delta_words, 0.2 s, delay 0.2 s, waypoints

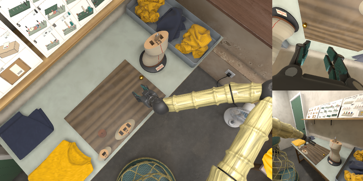R 17 1211 315, -44 74 51, -75 1 -66, 55. Base. Camera 1452, -1 97 26, 100 1 0

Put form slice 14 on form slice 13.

R left 49 down 54 near 92 cw 1 B500500500
